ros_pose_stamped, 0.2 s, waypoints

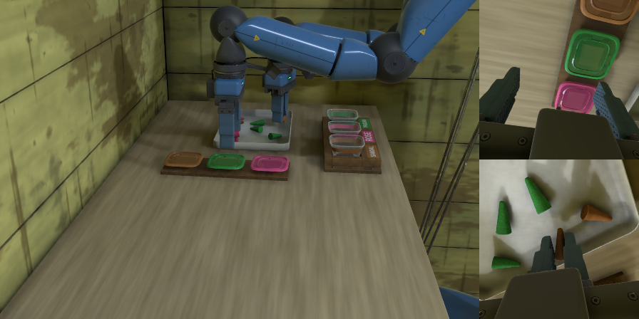R 516 -133 33, 0 0 -100, -36 -93 0, 16. L 600 215 107, 0 0 -100, 0 -100 0, 94. Base. Camera 444 1363 520, 11 -92 -38, -99 -12 -1
right_pose: {position: {x: 0.5156, y: -0.1329, z: 0.0331}, orientation: {x: -0.984, y: 0.181, z: 0.001, w: 0.001}}
right_gripper: {position: 0.0158}
left_pose: {position: {x: 0.6002, y: 0.2151, z: 0.1066}, orientation: {x: 1.000, y: -0.002, z: -0.001, w: 0.002}}
left_gripper: {position: 0.0938}
base: {forward: 0.0000, left: 0.0000, turn_left: 0.000}

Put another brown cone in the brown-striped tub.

right_pose: {position: {x: 0.4981, y: -0.1097, z: 0.0581}, orientation: {x: -0.987, y: 0.163, z: 0.001, w: 0.001}}
right_gripper: {position: 0.0140}
left_pose: {position: {x: 0.6000, y: 0.2152, z: 0.1067}, orientation: {x: 1.000, y: -0.002, z: 0.000, w: 0.002}}
base: {forward: 0.0001, left: -0.0001, turn_left: 0.000}
